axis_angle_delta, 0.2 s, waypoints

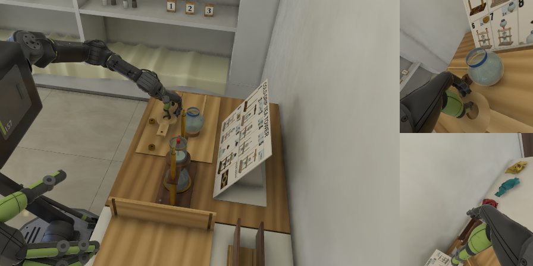R 443 -416 1306, 70 65 -29, 57 -75 -33, 96, tips 15 -12 123, 21 106 124, 4 106 125, -13 107 122, -28 104 102. L 506 366 849, 1 0 -100, -78 -63 -1, 15, tips 15 -30 125, 23 -61 126, 6 -61 125, -10 -43 56, -22 -42 51. Base. Camera 607 -656 1699, 2 73 -68, 100 4 7

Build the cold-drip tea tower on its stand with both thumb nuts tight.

right position: 0.0 -0.1 0.0; index: 0.0 0.0 0.0; ring: 0.0 0.0 0.0
left position: 0.0 0.0 0.0; rotation: -0.62 -0.50 -0.60 0.2; gripper: 0.2; thumb: 0.3 -2.3 -0.9; index: -0.2 1.4 -0.5; middle: -0.1 0.8 -0.3; ring: 0.0 0.1 0.0; little: 0.0 0.0 0.0
base: 0.0 0.0 0.0
